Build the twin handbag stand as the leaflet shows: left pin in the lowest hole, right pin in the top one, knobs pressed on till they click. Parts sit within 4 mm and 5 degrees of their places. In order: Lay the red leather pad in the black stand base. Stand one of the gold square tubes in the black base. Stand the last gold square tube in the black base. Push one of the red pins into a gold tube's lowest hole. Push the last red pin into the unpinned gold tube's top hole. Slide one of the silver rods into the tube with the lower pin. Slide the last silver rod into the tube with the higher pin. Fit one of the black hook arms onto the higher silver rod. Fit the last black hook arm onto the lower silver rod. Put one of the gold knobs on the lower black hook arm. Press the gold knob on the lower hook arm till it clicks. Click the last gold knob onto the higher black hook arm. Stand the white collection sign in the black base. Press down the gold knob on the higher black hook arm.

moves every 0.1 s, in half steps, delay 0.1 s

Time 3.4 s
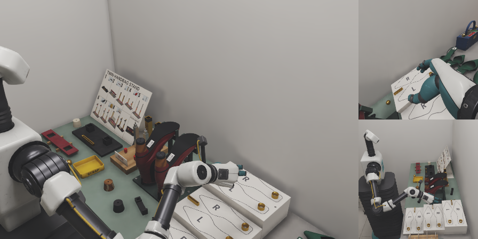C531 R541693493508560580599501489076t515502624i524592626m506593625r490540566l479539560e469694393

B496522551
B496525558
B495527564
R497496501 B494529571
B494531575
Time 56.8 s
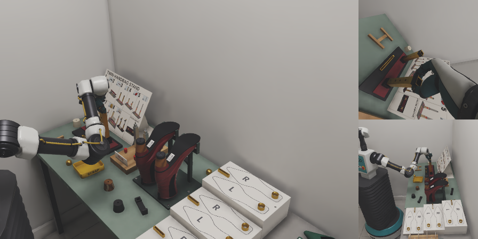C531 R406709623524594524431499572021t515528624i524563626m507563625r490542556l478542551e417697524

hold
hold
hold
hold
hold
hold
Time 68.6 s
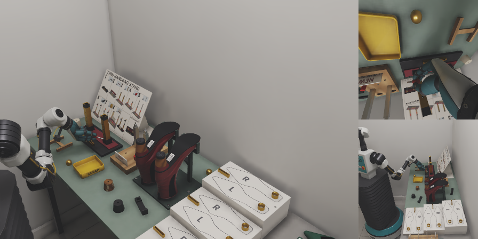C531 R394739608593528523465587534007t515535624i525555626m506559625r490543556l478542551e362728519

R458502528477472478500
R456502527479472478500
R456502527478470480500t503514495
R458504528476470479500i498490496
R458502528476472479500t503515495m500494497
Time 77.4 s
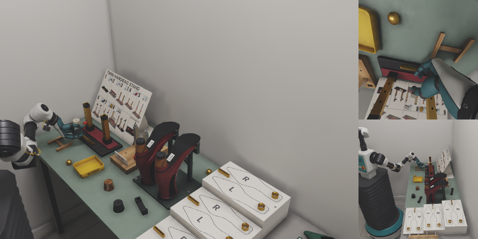C531 R374742626592521534475597507030t515525625i524569626m507569625r490540566l479539560e343715535

R517494481523530518500
R517494481523530518500
R517494481523530518500
R518492482521530517500
R518494483521530517500
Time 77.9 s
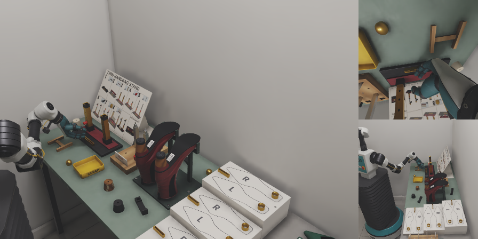C531 R379742621593533513465587534030t515525625i524569626m507569625r490540566l479539560e347717534

R518494482520530519500
R518494482522530520500
R517492481523530518500
R517492481521532517500
R518494482521532517500
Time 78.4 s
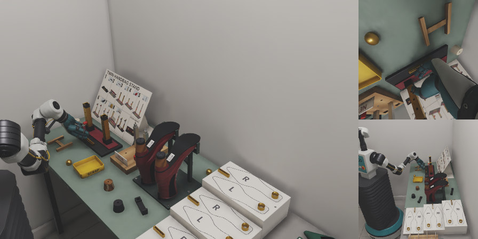C531 R383742616588547497463573558030t515525625i524569626m507569625r490540566l479539560e352720532

R518494482521530517500
R518494482521530517500
R518492482521530517500
R518492482521530517500
R519494480521530517500
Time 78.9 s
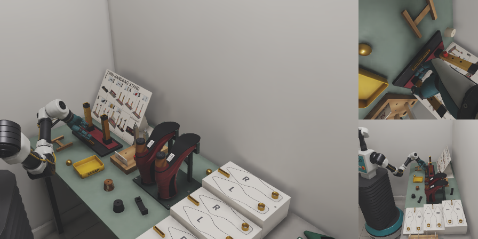C531 R388742612577562484471555578030t515525625i524569626m507569625r490540566l479539560e360722529

R519492480523530518500
R519494480522530520500
R518494482520530519500
R519494480521530517500
R517492479521530517500
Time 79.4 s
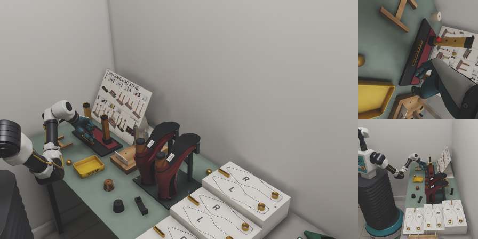C531 R392742608562575479484538591030t515525625i524569626m507569625r490540566l479539560e369725524

R517492479521532517500
R518492482520532519500
R518494482520532519500
R521492481521530517500
R521492481521530517500
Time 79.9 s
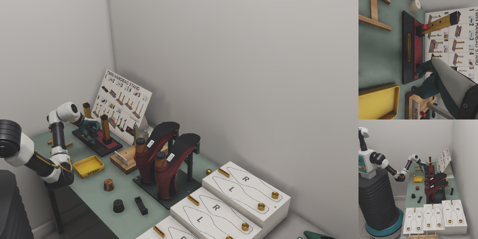C531 R396742603542589480507519598030t515525625i524569626m507569625r490540566l479539560e380726518

R520492482521530517500
R519492484520532519500
R521492485520532519500
R521492487520532519500
R522492489521530517500
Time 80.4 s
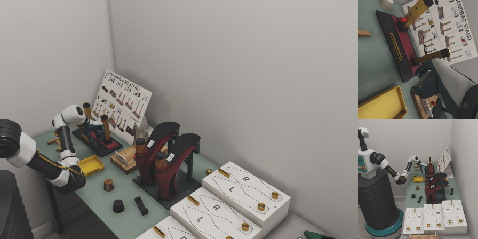C531 R400741600525596486529506596030t515525625i524569626m507569625r490540566l479539560e393725511

R521492491521530517500
R521492496520532519500
R519492501520532519500
R520490508520530519500
R520490515520530519500
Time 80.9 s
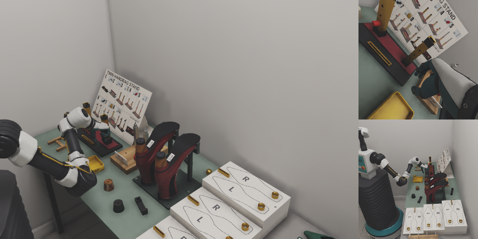C531 R405740599507600499553497585030t515525625i524569626m507569625r490540566l479539560e406720504

R519490521519530521500
R520490525519530521500
R519490527520528519500
R516490528522528520500
R515492526518526518500
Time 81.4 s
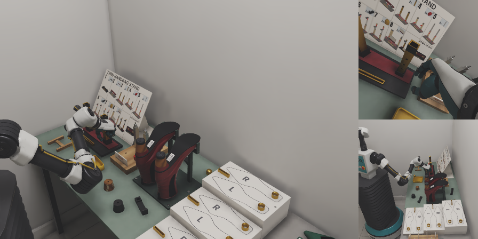C531 R410738606490598518574496567030t515525625i524569626m507569625r490540566l479539560e412715504

R514492523515522517500
R510494517513516512500
R505496513510510508500
R502496505505506504500
hold
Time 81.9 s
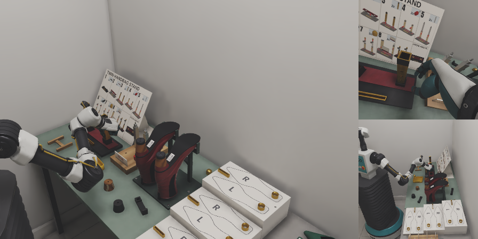C531 R413738612482594530584499555030t515525625i524569626m507569625r490540566l479539560e412714505

R498496499
hold
hold
hold
R499496497 B500500499
B503503491
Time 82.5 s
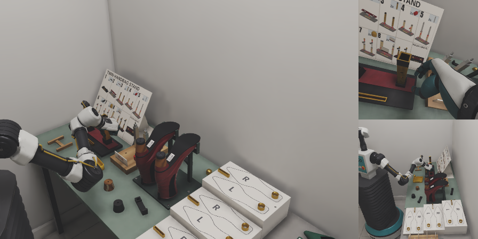C531 R413737612482594530584499554030t515525625i524569626m507569625r490540566l479539560e412714506

B509507475
B515512458
B519516445
B522519437
B524519433
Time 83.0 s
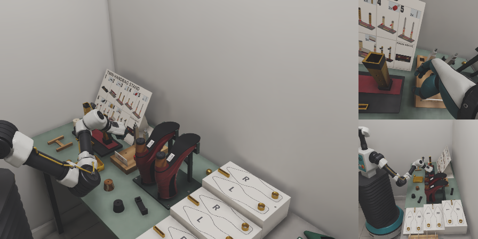C531 R426737603486594533591499542030t515525625i524569626m507569625r490540566l479539560e410714499

B523518436
B520516443
B515513455
B509508471
B504503489
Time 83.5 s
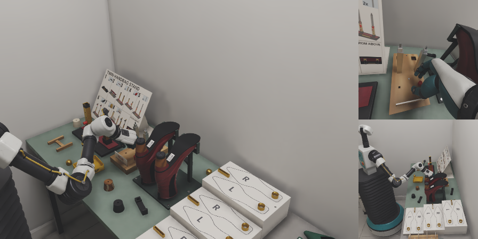C531 R442738587493594534597499522030t515525625i524569626m507569625r490540566l479539560e406714487

hold
hold
hold
hold
R513488495498498499500
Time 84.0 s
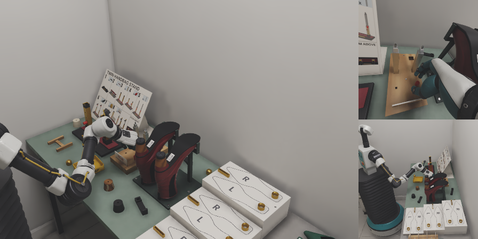C531 R443737586494594535598499521030t515525625i524569626m507569625r490540566l479539560e405714486

R529486486497496501500
R532500485
R521518491
R508526497
R500520500500500500500
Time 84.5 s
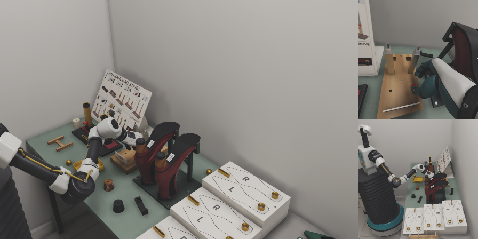C531 R448738584492594533597500523030t515525625i524569626m507569625r490540566l479539560e409710484

R496514498
R496508498
R498504499
hold
hold
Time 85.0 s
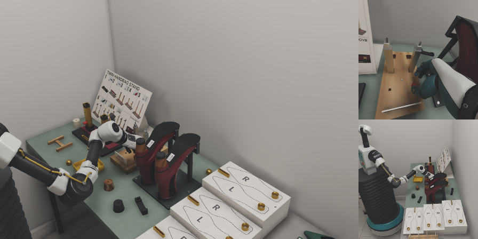C531 R448743584492594533597500523030t515525625i524569626m507569625r490540566l479539560e408712484

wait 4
R499508497
R499520497
R499532497
R498532499
R499528497
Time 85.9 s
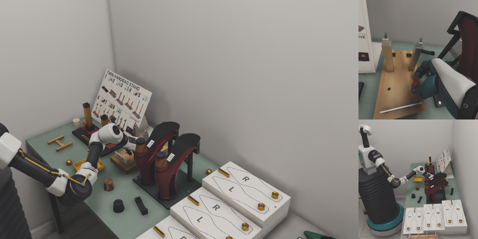C531 R448746584492594533597500523030t515525625i524569626m507569625r490540566l479539560e406714484

R499520497
hold
hold
R498496499
Rt500506500i500494500m500495500
hold
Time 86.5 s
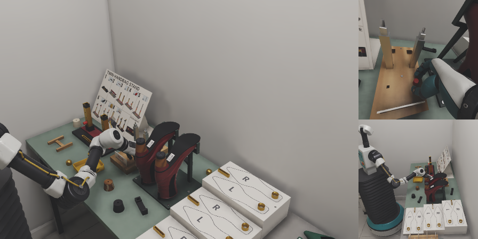C531 R448751583492594533597500523030t515525625i524569626m507569625r490540566l479539560e404716484

Rt500506500i500494500m500495500
Rt500505500i500494500m500495500
Rt500505500i500494500m500495500
Rt500505500i500494500m500495500
Rt500500499i500497500m500495500
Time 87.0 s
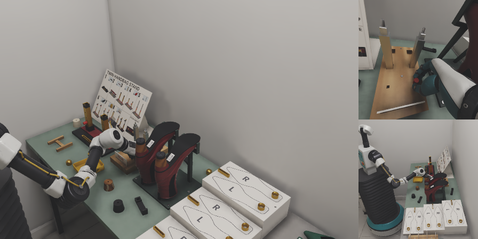C531 R448751584492594533597500523013t515533625i524560626m507561625r490540566l479539560e404716484

Rt500500499i500499499m500495500
Rt501505499i499496499m499499500
Rt501512497i499494498m499498498r500500499l500500499
Rt502516496i499493498m499497498r500500497l500500497
Rt501513496m500496498l501500497
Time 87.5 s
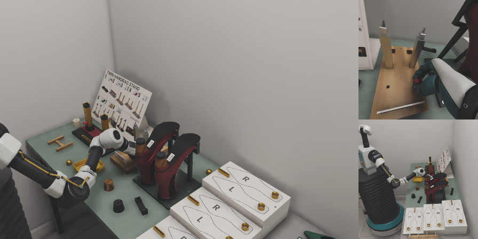C531 R448751584492594533597500523009t515534625i524558626m506558625r490540566l479539559e404716484

Ri498492497r500500497
Rt502512496r500500497l501501498
Rl500500498
Rm500495498r500500497l500500498
Rl500500498
Rr500501497l500501498
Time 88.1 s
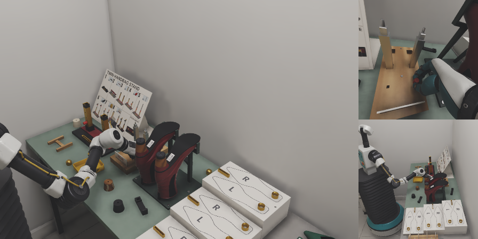C531 R448751583492594533597500523008t514535624i524557626m506558625r490540560l479540554e404716484

hold
Rr500501498l500501498
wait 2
R498476499r500501499l500501499
R498452499
R496428500501498498500
R491422501500496496500t503511497r499502499
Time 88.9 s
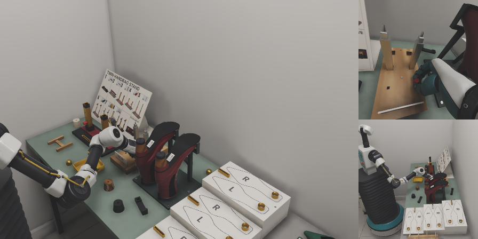C531 R449749584492594533597500523008t514535624i524557626m506558625r490541556l478542551e405714484

R481434503496488488500
R472452506493480480500
R464470509492474473500
R462480513491472470500
R462486515491472470500
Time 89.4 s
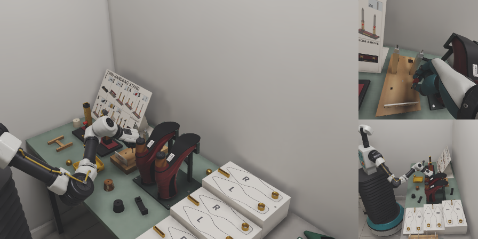C531 R444734584500595530593489535008t514535624i524557626m506558625r489543556l478542551e408711483

R462490513491472470500
R462492513492472471500
R461494512492472471500
R460492514491472470500
R460492514491472470500
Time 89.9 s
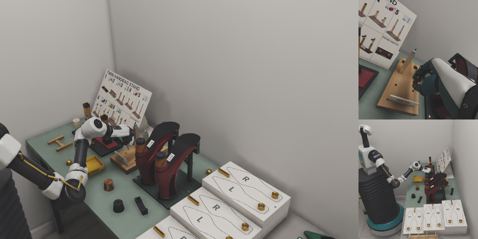C531 R436732588518595525577470557008t514535624i524557626m506558625r489543556l478542551e398720485

R460492514491472470500
R460494514492472471500
R460494514492472471500
R458494513491472470500
R459494511491472470500
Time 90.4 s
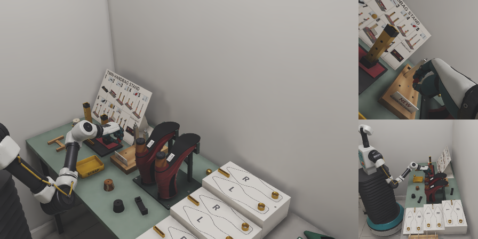C531 R427731591536590525552459575008t514535624i524557626m506558625r489543556l478542551e387727487

R459494511491472470500
R459496511491472470500
R458496513491472470500
R458496513493472469500
R459494511493474469500
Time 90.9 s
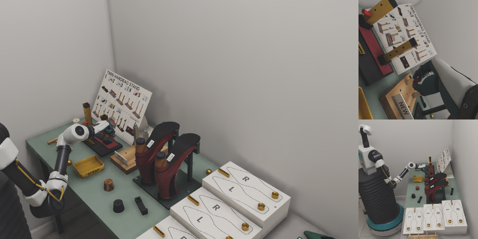C531 R419730594551582527524456586008t514535624i524557626m506558625r489543556l478542551e377732487

R459496511491474468500
R459496511491474470500
R461498512492472471500
R461498512493472469500
R459498511493474469500
